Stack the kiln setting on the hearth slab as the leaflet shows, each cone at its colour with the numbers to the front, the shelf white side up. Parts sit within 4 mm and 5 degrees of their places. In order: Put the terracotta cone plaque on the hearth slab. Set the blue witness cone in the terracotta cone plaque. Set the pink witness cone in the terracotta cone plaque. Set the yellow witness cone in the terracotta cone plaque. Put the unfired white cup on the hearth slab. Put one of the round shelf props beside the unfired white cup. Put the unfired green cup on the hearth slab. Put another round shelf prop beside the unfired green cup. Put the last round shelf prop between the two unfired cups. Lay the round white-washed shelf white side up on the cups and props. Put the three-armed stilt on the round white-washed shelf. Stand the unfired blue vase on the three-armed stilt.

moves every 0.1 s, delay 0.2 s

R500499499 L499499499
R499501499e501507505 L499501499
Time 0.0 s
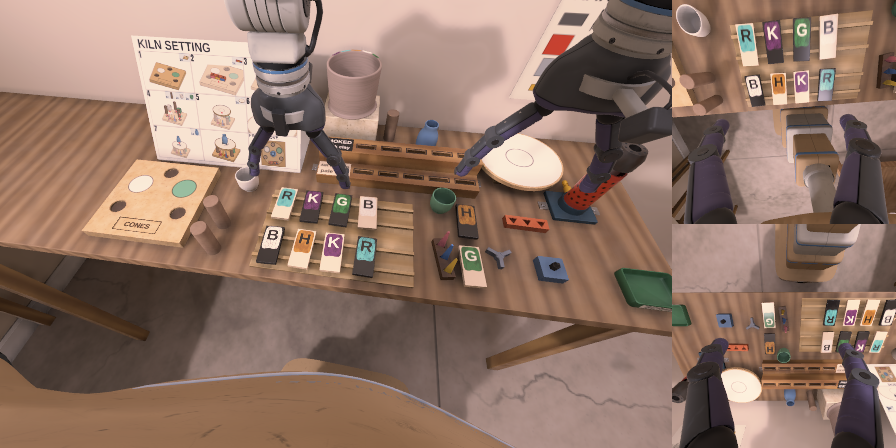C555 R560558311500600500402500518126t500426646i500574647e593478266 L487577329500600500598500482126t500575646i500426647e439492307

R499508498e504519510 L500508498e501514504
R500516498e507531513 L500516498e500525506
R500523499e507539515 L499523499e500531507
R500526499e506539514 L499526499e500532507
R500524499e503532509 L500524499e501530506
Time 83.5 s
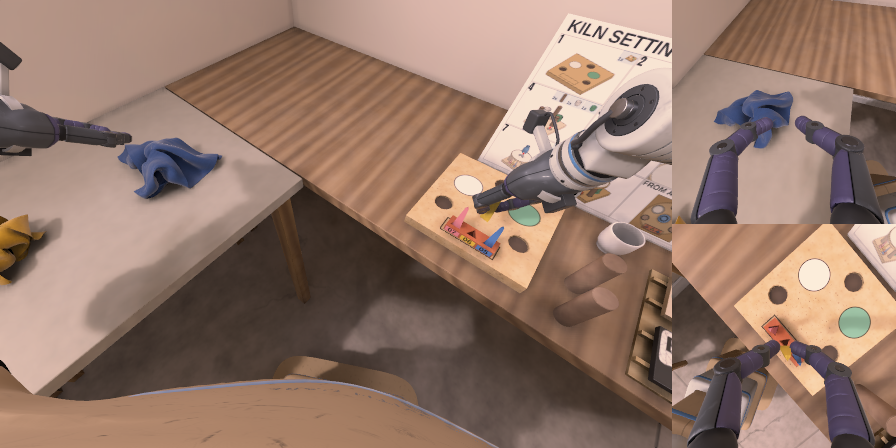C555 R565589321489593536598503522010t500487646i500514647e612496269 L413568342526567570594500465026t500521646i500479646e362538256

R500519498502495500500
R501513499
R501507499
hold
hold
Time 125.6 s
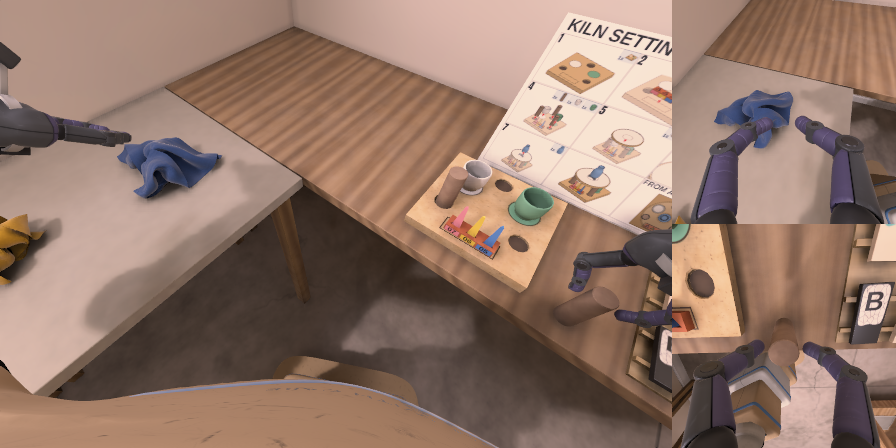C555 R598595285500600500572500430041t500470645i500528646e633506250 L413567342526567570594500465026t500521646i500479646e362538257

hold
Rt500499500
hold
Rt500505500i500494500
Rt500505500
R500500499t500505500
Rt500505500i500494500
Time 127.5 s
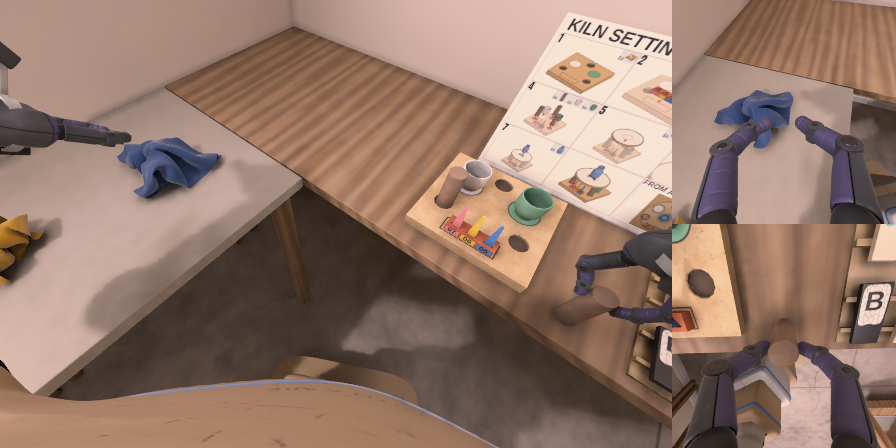C555 R598592285500600500572500430029t500477646i500522646e633505249 L413567342526567570594500465026t500521646i500479646e362538256

R494480520
R491484532e480485523
R488487540500501500500e474486530
R487490543e472491532
R487494543e471496532
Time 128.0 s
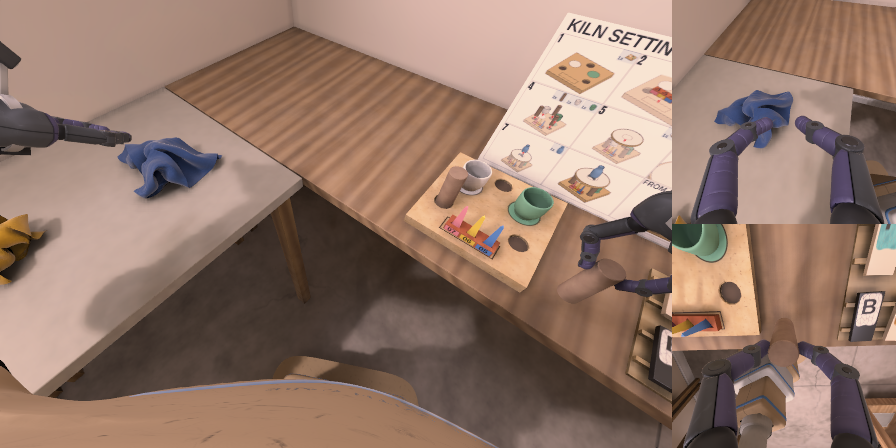C555 R594584298500600499571499430029t500477646i500522646e625498257 L413567342526567570594500465026t500521646i500479646e362538257

R488497539e472499529
R491503530501501500500
R495508519
R498511509
R500511502
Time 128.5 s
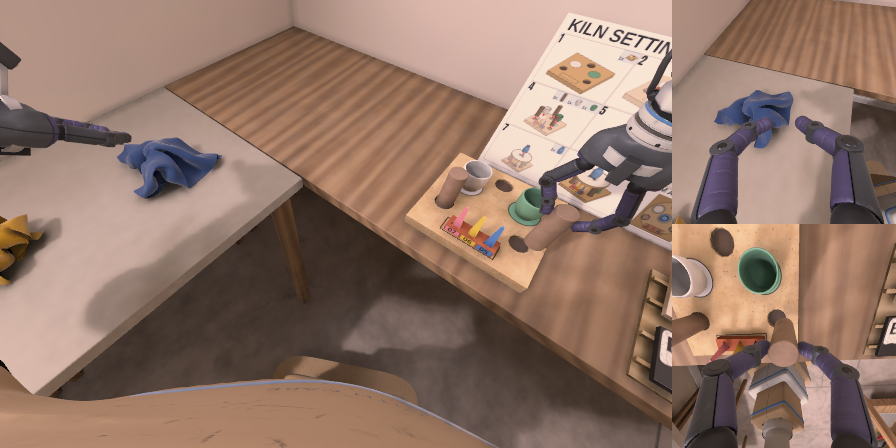C555 R589584316500600499571499429029t500477646i500522646e613498270 L413568342526567570594500465026t500521646i500479646e362538256

R501506499
hold
hold
hold
hold
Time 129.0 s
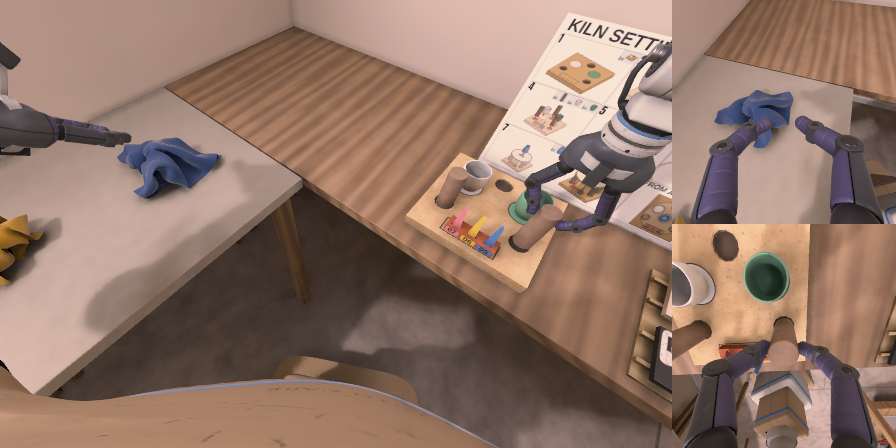C555 R588588317500600500571500429029t500477646i500522646e613500272 L413567342526567570594500465026t500521646i500479646e362538256

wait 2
R501500498
R501502497501500501500
R501504497
R501504498501500501500
R501504499
R501504499
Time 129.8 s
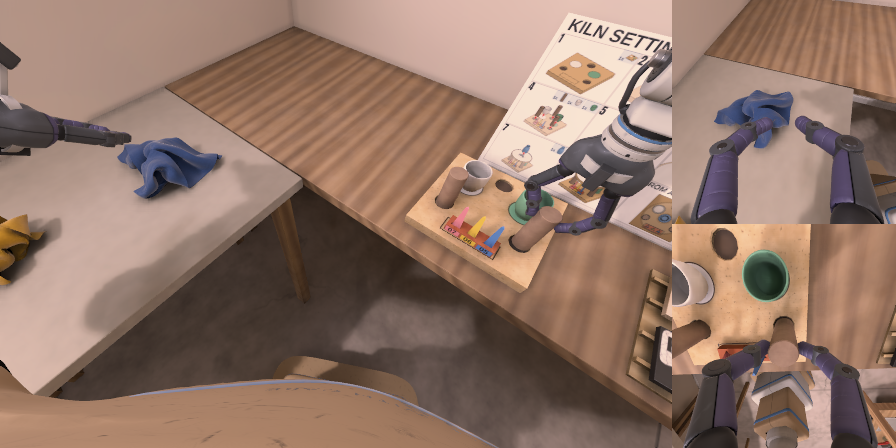C555 R588589317499600501571501429029t500477646i500522646e614502271 L413567342526567570594500465026t500521646i500479646e362538256

R501503499
hold
hold
hold
Rt500505499i500493499 L508490500500496500500t500511500i500489500
Rt500500499i500499500 L518483502499492500500
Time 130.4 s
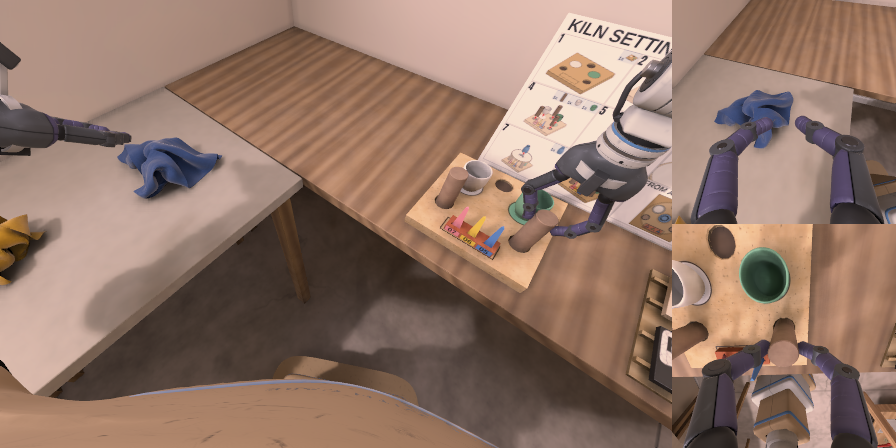C555 R589591317499600501571501429029t500477646i500522646e615503272 L413567342526567570594500465026t500521646i500479646e362538256

Rt500498500i500502500 L531480506497486501500
Rt500496500i500504500 L542481508497480501500
Rt500492500i500509499 L546485508498477501500e560412570
Rt500492500i500508500 L545488507499476500500e581413558
R500495498t500495500 L542491507500475501500e597425543
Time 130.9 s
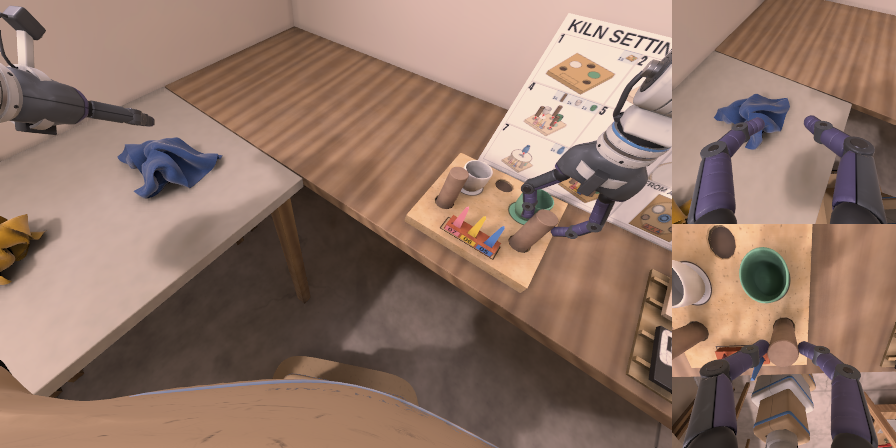C555 R589591317499600501571501429035t500473646i500525647e615503272 L427560345509570571599500488047t500532646i500469646e376507282

R500488498t500499500 L543498507502473501500e612442533
R500481499 L542507507503473501500e615463522
R499476501501499502500 L537518506504476501500e606485514
R496474506503496505500 L527526504504480500500e587504508
R492472514506493510500 L516529501504484500500e565514506
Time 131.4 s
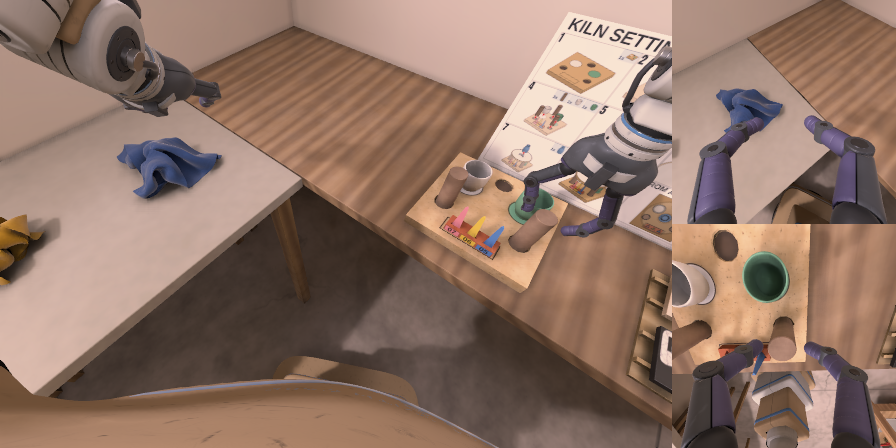C555 R588586317499600501571502429048t500467646i500532647e614499269 L447561350474568568594502534047t500532646i500468646e430481298

R488469523509490515500 L508527500503489500500e547517505
R485468529512487520500 L504520499502493500500e530514503
R484470532515486522500 L501513499501496500500e518509502
R485472532517486522500
R485473531518487521500
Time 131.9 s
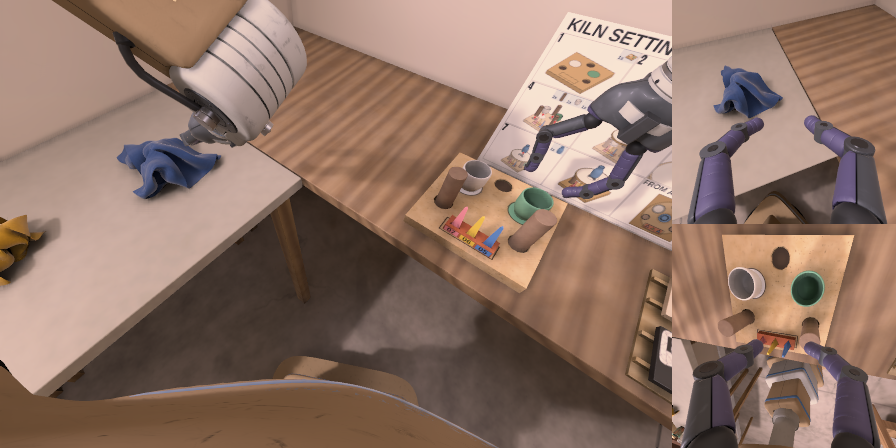C555 R582571329472595514577531445048t500467646i500532647e619499265 L453574351458564564583500555047t500532646i500468646e454487299

R485475530518489519500 L498499499
R486477527516491516500
R488480523513493512500
R490484518509496509500
R492488513506498506500
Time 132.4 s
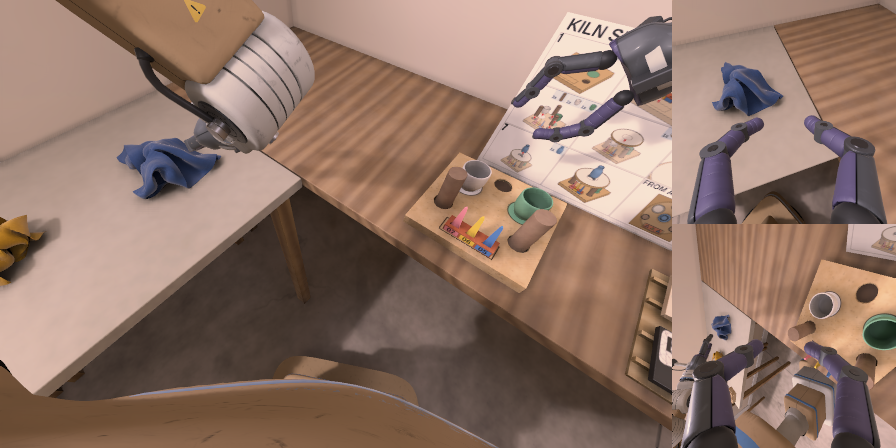C555 R574558345439573529569568476048t500467646i500532647e622506266 L453575351457564564583500555047t500532646i500468646e453487299

R494492508503499503500
hold
hold
hold
hold
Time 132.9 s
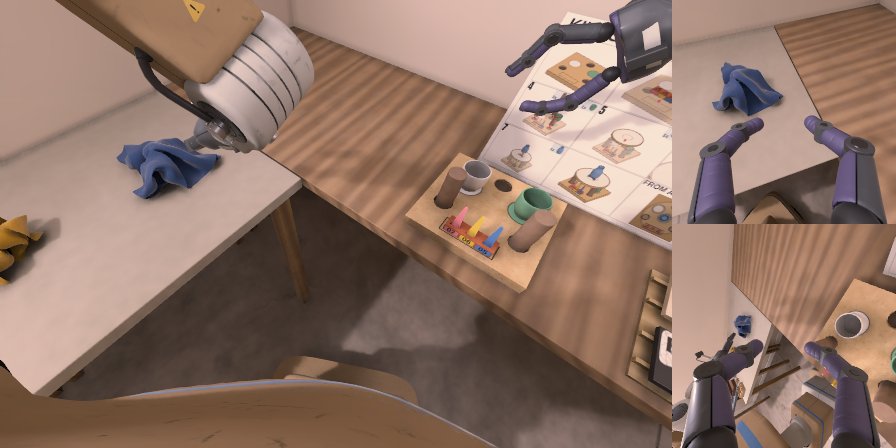C555 R572554351432566532565574483048t500467646i500532647e621507268 L453575351457564564583500555047t500532646i500468646e454487299

hold
R497498499 L498500499
L496500499
R497498499
L498499499
hold
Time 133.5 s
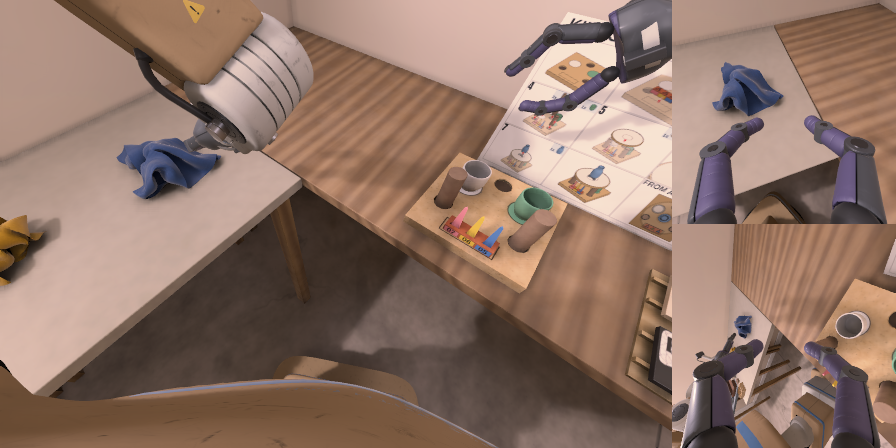C555 R571553351433566532565574483048t500467646i500532647e621507268 L452575351457564564583500555047t500532646i500468646e453487299

R499499498
hold
B500496498
B501490496
B502484494
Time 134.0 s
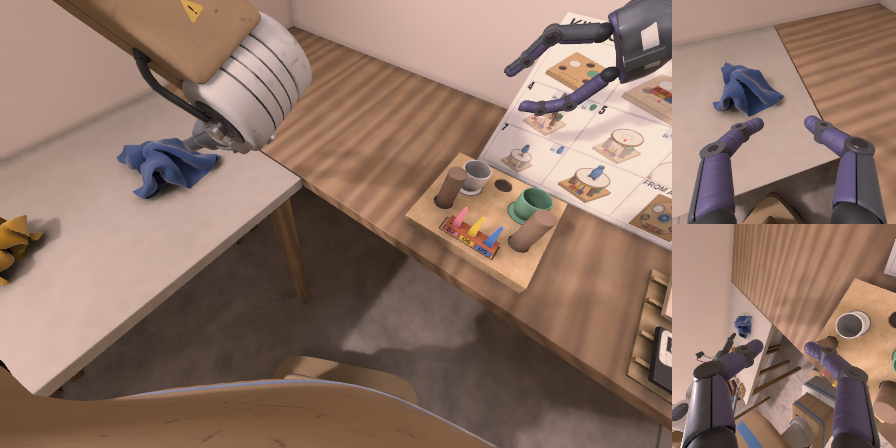C555 R571553351433566532565574483048t500467646i500532647e621507267 L453575351458564564583500555047t500532646i500468646e454487299

B502479492
B502473489
B503467486
B504462484
B504458483
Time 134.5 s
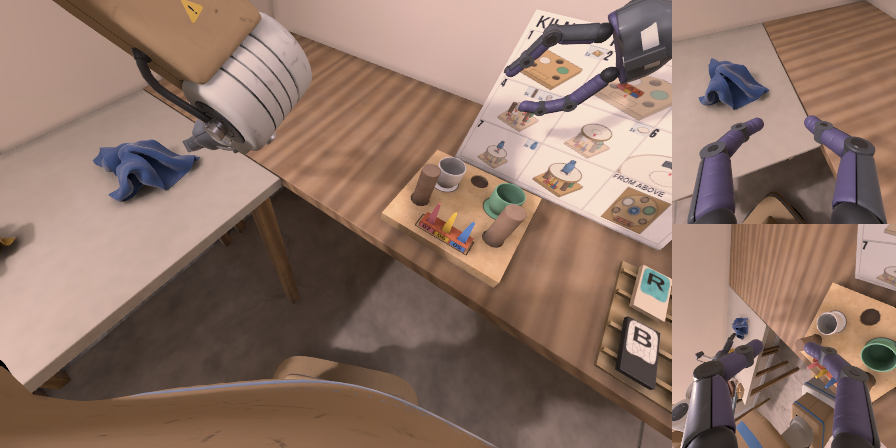C555 R571553351433566532565574483048t500467646i500532647e621507267 L453575351458564564583500555047t500532646i500468646e454487299

B504454481
B504447478
B505443477
B505439475
B505438474
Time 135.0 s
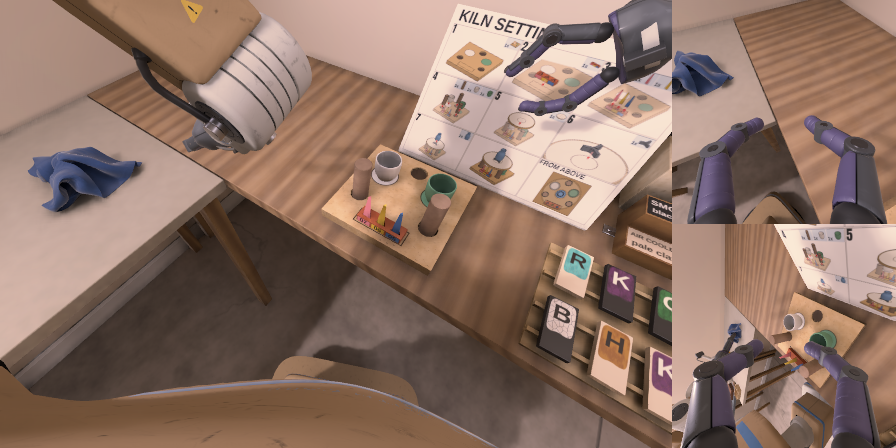C555 R571553351433566532565574483048t500467646i500532647e622507267 L453575351458564564583500555047t500532646i500468646e454487299

B505433472
B506432472
B506430471
B506428471
B505425470
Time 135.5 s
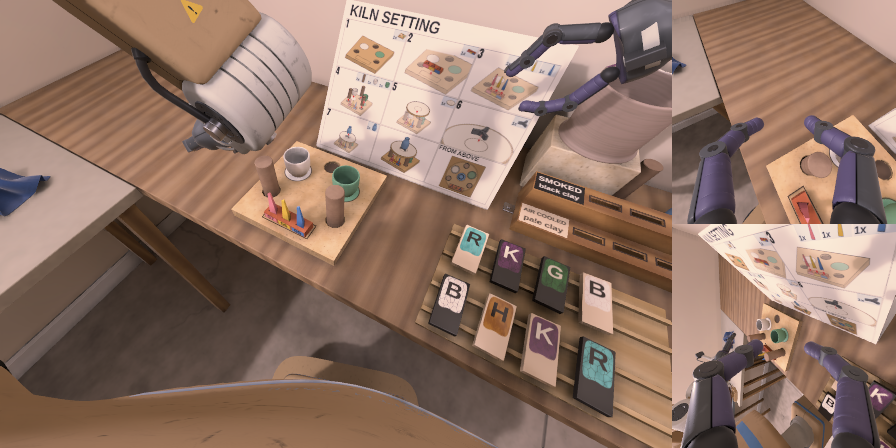C555 R571553351433566532565574483048t500467646i500532647e617507269 L453575351458564564583500555047t500532646i500468646e449487299

B505425469
B506424468
B506425469
B506426470
B506426470
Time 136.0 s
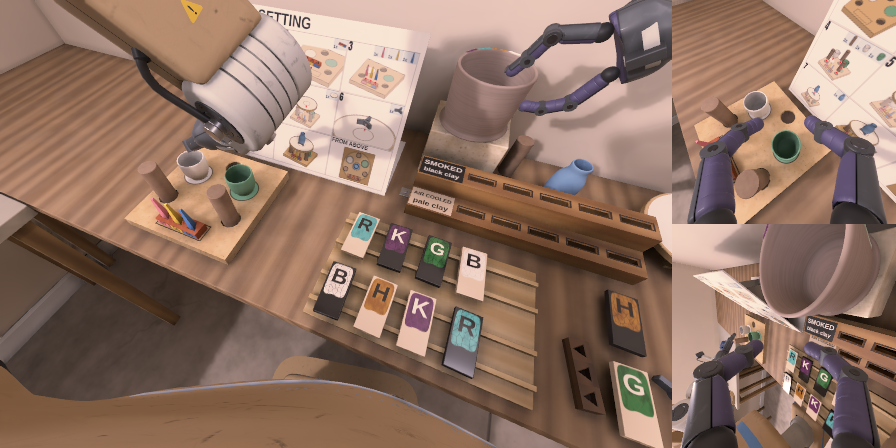C555 R571554351432566532565574483048t500467646i500532647e616507269 L452575351457564564583500555047t500532646i500468646e448487299

B506427470
B505429471
B505432472
B505434473
B505439475
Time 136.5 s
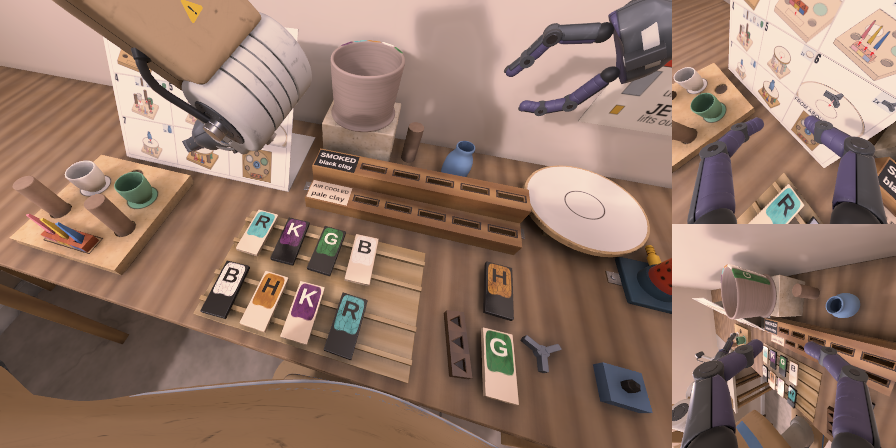C555 R571553351433566532565574483048t500467646i500532647e621507267 L452575351457564564583500555047t500532646i500468646e453487299

B505441476
B505445478
B504448479
B504454481
B504458482
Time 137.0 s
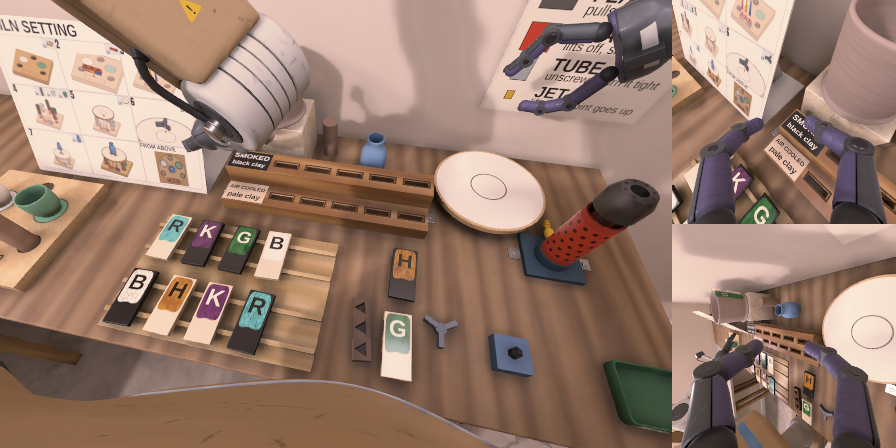C555 R571554351432566532565574483048t500467646i500532647e620507267 L452575351457564564583500555047t500532646i500468646e452487299

B503464485
B503469487
B502474490
B502480492
B501486494
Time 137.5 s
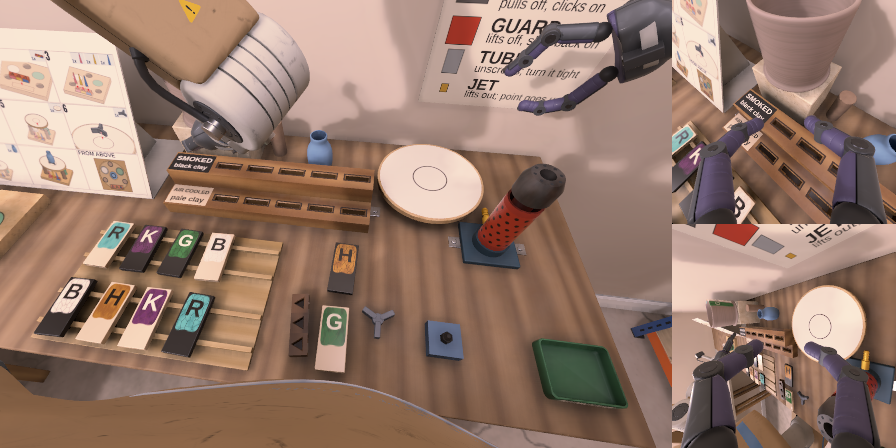C555 R571553351433566532565574483048t500467646i500532647e620507268 L452575351457564564583500555047t500532646i500468646e452487300

B501492496
hold
hold
R498508498t500502500i500498500 L501500509
R499519497t500505500i500495500 L504501519500499500500
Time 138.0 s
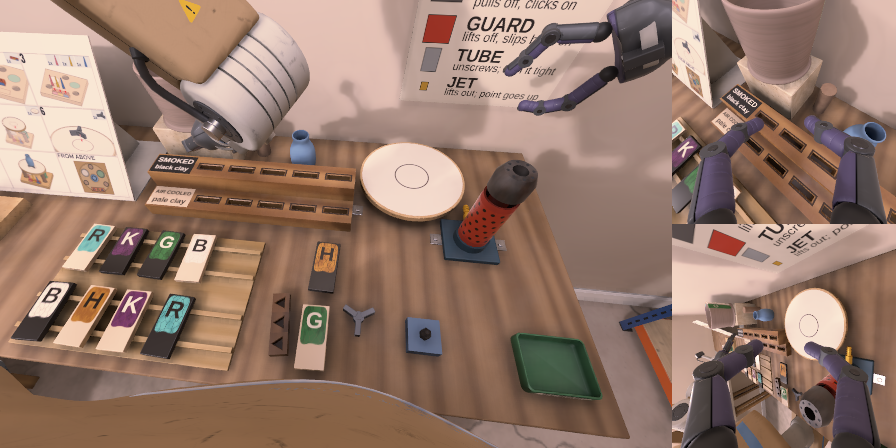C555 R571554351433566532565574483048t500467646i500532647e621507268 L452575351458564564583500555047t500532646i500468646e453487300

R500530496 L507503531500498500500
R499537496t500501500i500499500 L508504538500497500500
R498542495t500504499i500493498 L508504541501497500500
R497543495t500500501i500499500 L509505542501497499500e510530514
R497541495t500503499i500495499 L508507539501497499500e510535515
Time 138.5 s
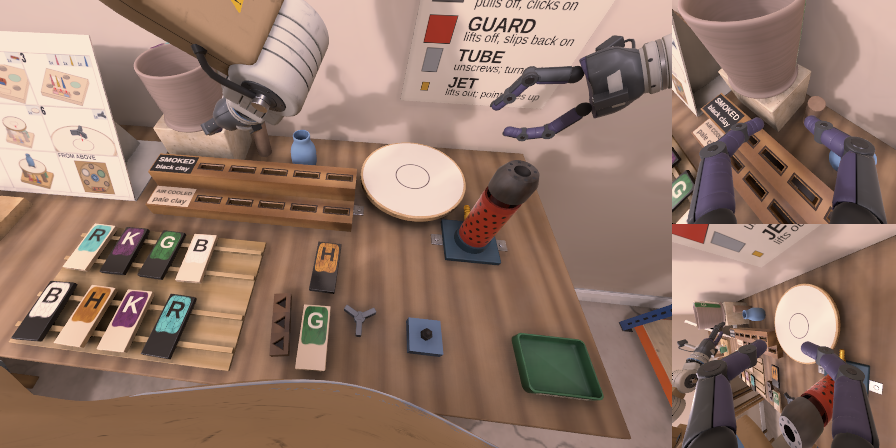C555 R571570349432566532565574483039t500472646i500527646e624516267 L456578367454564561581501559047t500532646i500468646e456495304

R498537495t500499501i500502501 L506509534501498500500e509536513
R498530496t500501500i500501501 L504511525501499500500e508533510
R498522497t500500501 L502513515e507529508
R498515497 L500513507e503524507
R499510498 L499511501e502517505
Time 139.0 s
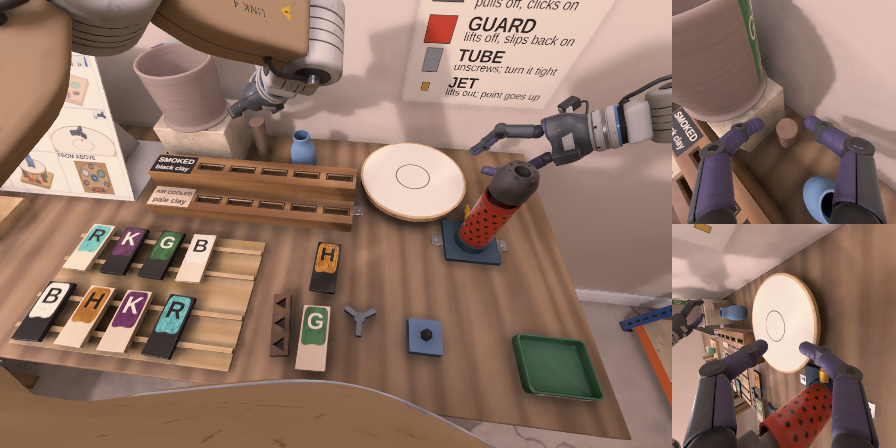C555 R570589348432566532565574483036t500473646i500526647e625526268 L459583383452564559578500563047t500532646i500468646e460511310

R499504499 Le501509503
L498501498500500500500
hold
hold
hold
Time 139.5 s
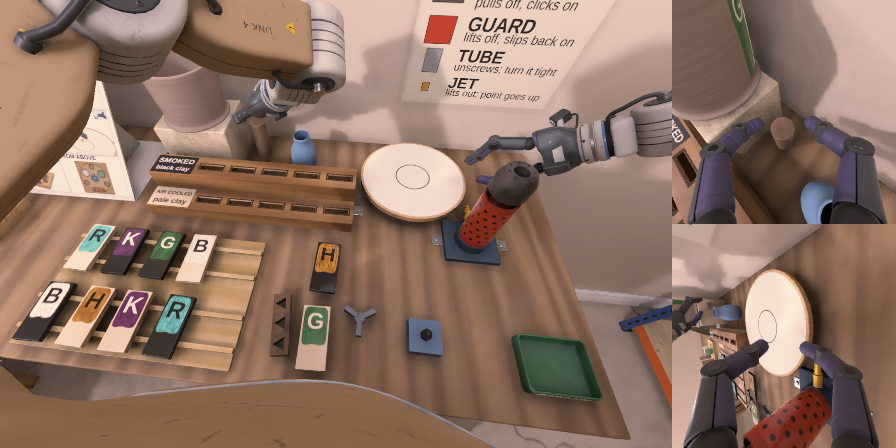C555 R570592347433566532565574483036t500474646i500526647e625528268 L459587384452564560578500563047t500532646i500468646e460515311

hold
hold
R499498498 L499498498
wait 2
R499498499 L499499499
hold
L498500498
L497505498
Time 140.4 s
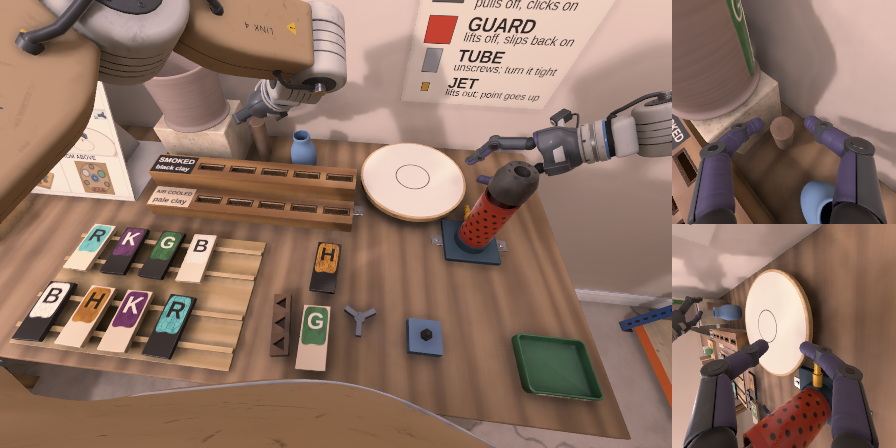C555 R570592347433566532565574483036t500474646i500526647e625528268 L460587384452564560578500563047t500532646i500468646e460515311

L495512499501500499500
L496515499
L498515499e499518504
L499512499
L498509498
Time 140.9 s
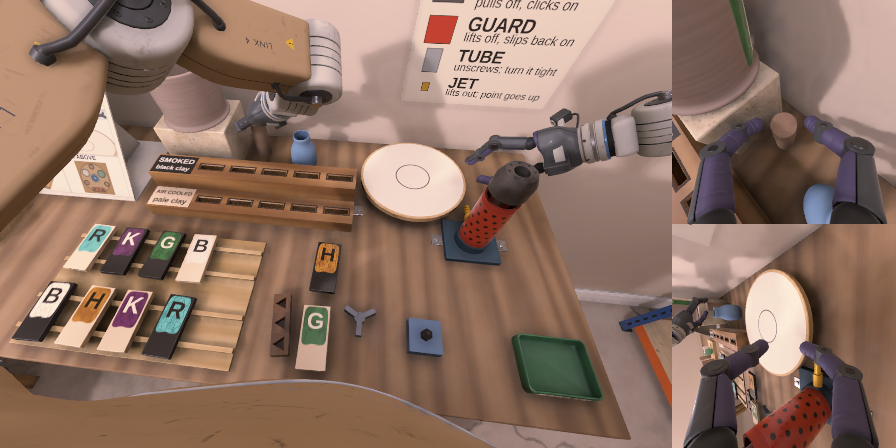C555 R570592347433566532565574483036t500474646i500526647e625528268 L459594384452564560578499563047t500532646i500468646e459519312

hold
hold
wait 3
L498499499t500496500i500505500
L498500499
Lt500496500
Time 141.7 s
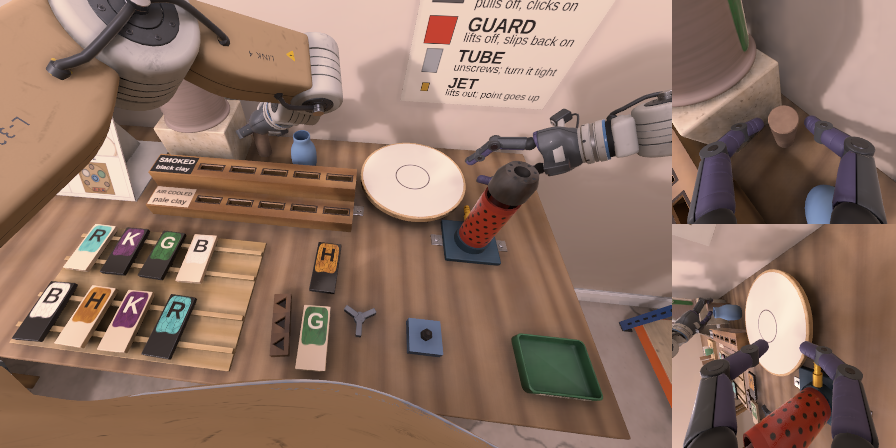C555 R570592347433566532565574483036t500474646i500526647e625528268 L459596384452564560578499563046t500531646i500469646e459521313

Lt500496500i500504500
Lt500496500i500504500
Lt500496500i500504500
Lt500496500i500504500
Lt500496500i500504500
Lt500499500
Lt500496499i500508498
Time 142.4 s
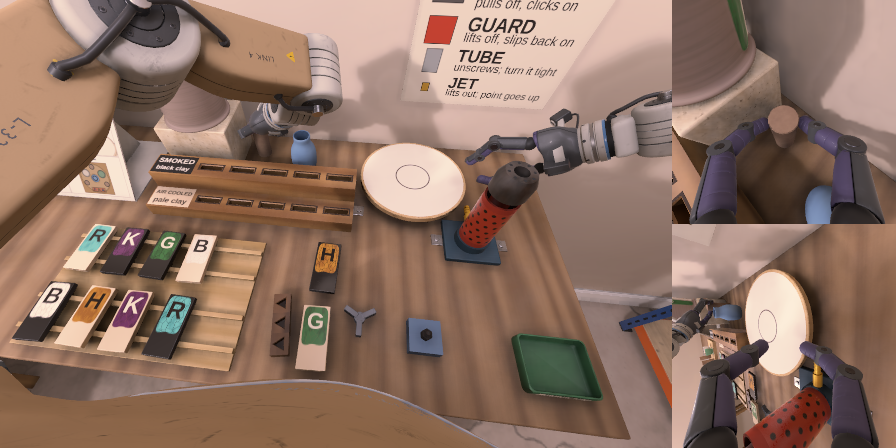C555 R570592347432566532565574483036t500474646i500526647e625528268 L459596384452564560578499563031t500524646i500476647e459522313

Lt500493498i500513496
Lt500492497
L499498498t500490497i500513496
L499492498
L499484498
L501474496
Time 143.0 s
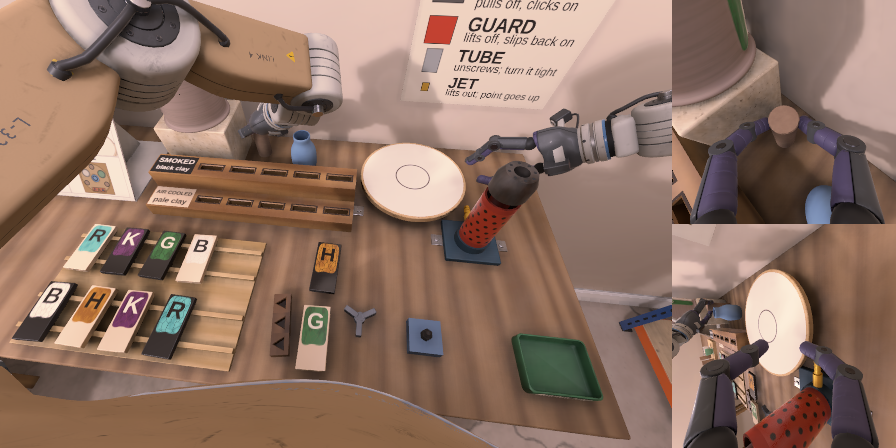C555 R570592347432566532565574483036t500474646i500526647e625528268 L459594384452564560578499562029t500523646i500478646e459521313

L504466493500499500500
L508457489
L509451484
L507448480
L504447478
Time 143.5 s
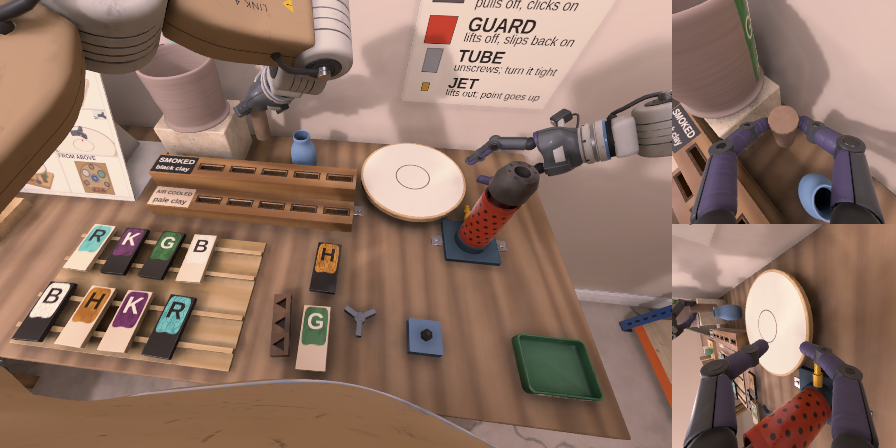C555 R570592347432566532565574483036t500474646i500526647e625528268 L463574379452564560578499563029t500523646i500478646e458508310

L500446477499499500500
L496446478
L489446480e497460469
L480449483500499500500e493462468
L470453489e485467472
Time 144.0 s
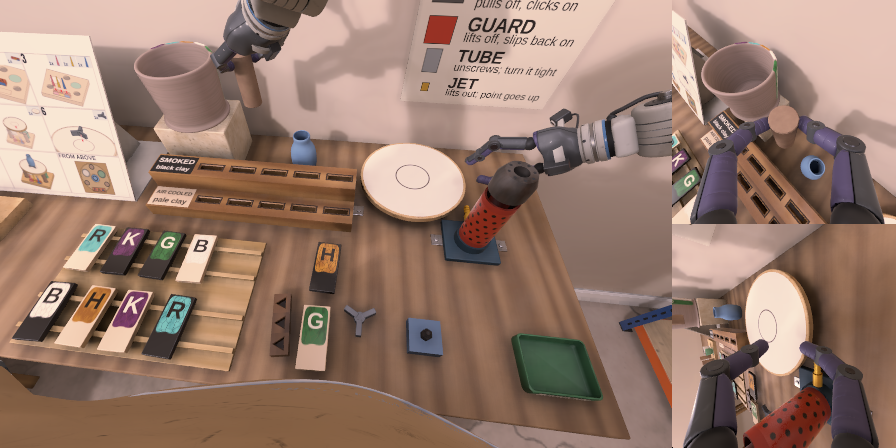C555 R570592347432566532565574483036t500474646i500526647e625528268 L462548370452564560578500563029t500523646i500478646e457485297

L461457496e477475481
L453465502499499500500e470483489
L449471506
L448478508500499500500
L447481510
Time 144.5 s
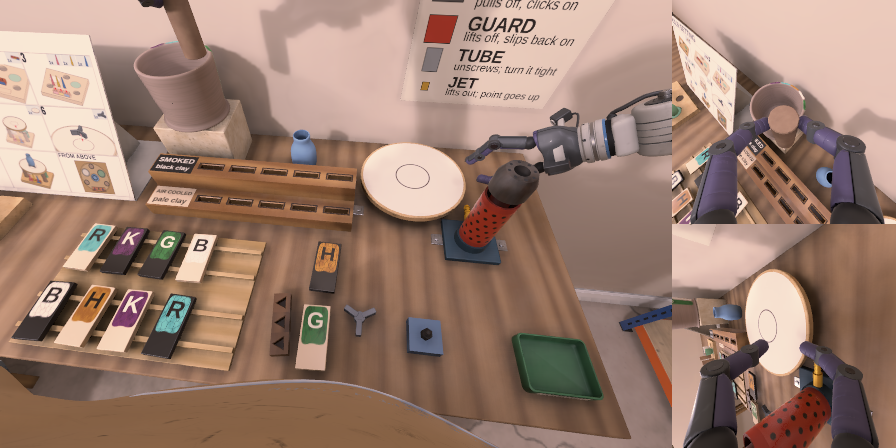C555 R570592348432566532565574483036t500474646i500526647e625528269 L442528369451565559577500564029t500523646i500478646e443472286

L444485511501498500500
L443488510
L443491509
L443493508500499501500
L443496507
